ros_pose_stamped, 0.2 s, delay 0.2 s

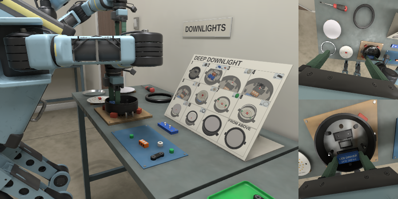R 362 -61 60, 0 1 -100, 10 -100 -1, 63. L 465 176 344, 0 0 -100, 0 -100 0, 110. Base. Camera 142 -955 335, 38 88 -28, 92 -39 1
right_pose: {position: {x: 0.3619, y: -0.0611, z: 0.0599}, orientation: {x: -0.999, y: -0.048, z: 0.002, w: 0.005}}
right_gripper: {position: 0.0626}
left_pose: {position: {x: 0.4654, y: 0.1764, z: 0.3443}, orientation: {x: 1.000, y: 0.000, z: 0.000, w: 0.000}}
left_gripper: {position: 0.1100}
base: {forward: 0.0000, left: 0.0000, turn_left: 0.000}

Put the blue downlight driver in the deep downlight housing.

right_pose: {position: {x: 0.3630, y: -0.0614, z: 0.0462}, orientation: {x: -0.999, y: -0.050, z: 0.001, w: 0.005}}
right_gripper: {position: 0.0532}
left_pose: {position: {x: 0.4656, y: 0.1763, z: 0.3443}, orientation: {x: 1.000, y: 0.000, z: 0.000, w: 0.000}}
base: {forward: -0.0002, left: -0.0002, turn_left: 0.000}
